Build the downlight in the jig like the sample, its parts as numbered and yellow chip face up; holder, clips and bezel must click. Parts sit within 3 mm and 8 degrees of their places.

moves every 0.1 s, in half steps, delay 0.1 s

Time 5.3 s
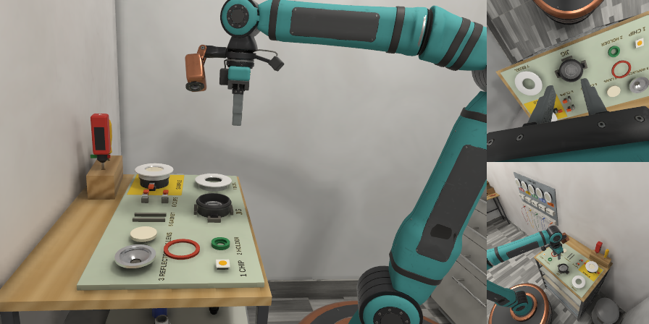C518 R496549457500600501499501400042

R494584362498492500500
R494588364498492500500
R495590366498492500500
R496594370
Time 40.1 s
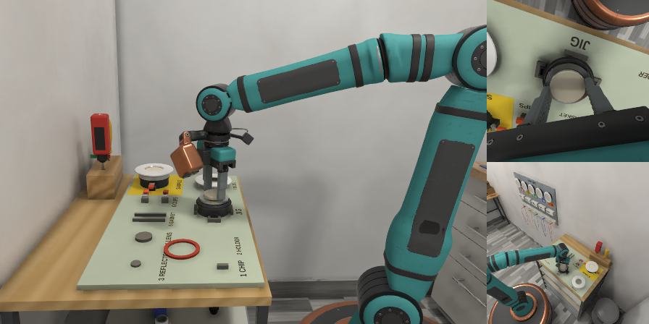C518 R484594463500600500559500419054

hold
hold
R502500500500500502509
hold
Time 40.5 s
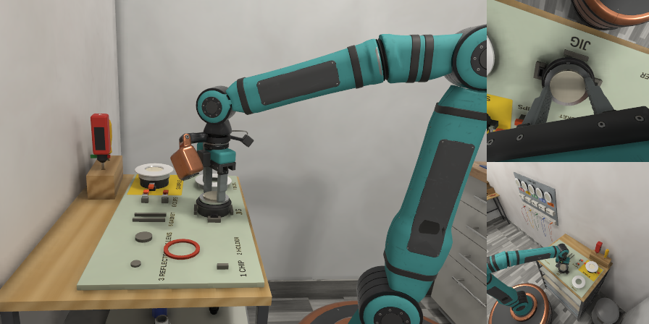C518 R484594463500600500559500419054

hold
R500498500500500500500
hold
hold
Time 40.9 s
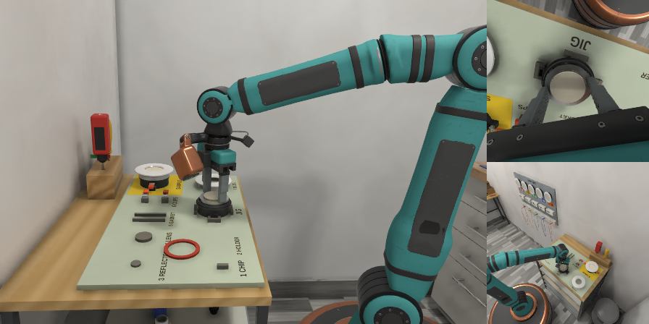C518 R484594463500600500559500419063

R502498500
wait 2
R502484500
R501472496
R498466472
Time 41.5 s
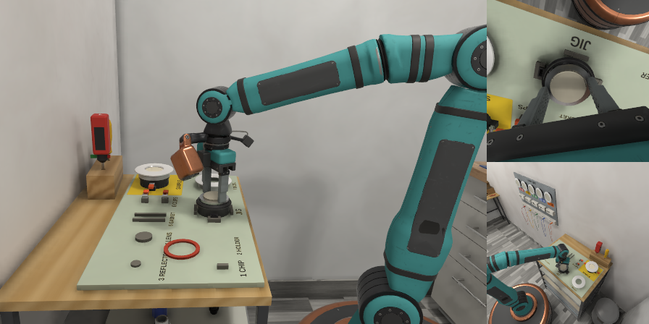C518 R484594463500600500559500419063

R493470442
R487476407
R484482383500500500460
R481488369500500500460
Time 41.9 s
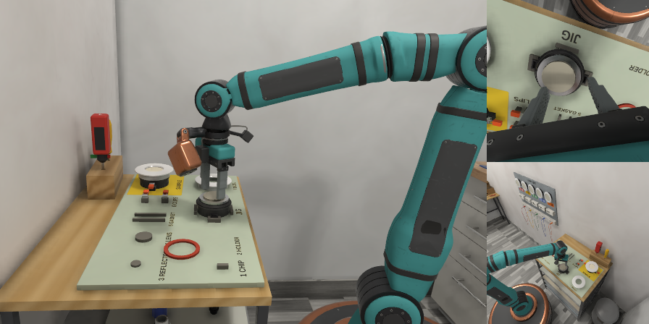C518 R483589454500600500559500419063

R482494363500500500460
R481502361498500500480
R481508359
R481516359498500500500
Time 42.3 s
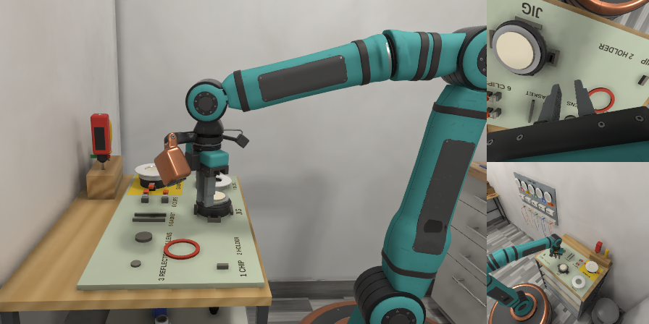C518 R480589433500600501559501419022

R482522363
R484526381
R488524402
R492516436
